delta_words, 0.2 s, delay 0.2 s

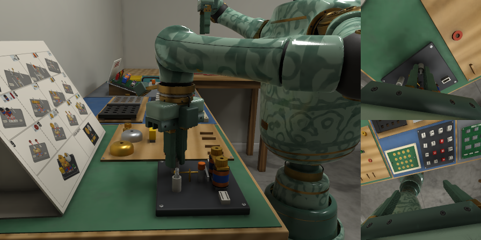R 91 -37 1145, 0 100 0, -6 0 100, 110. L -7 229 528, 0 100 0, 73 0 68, 15. Base. Camera 266, 0 27 96, 100 -1 0

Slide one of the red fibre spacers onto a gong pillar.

R right 0 L up 4 open 15 B500500500
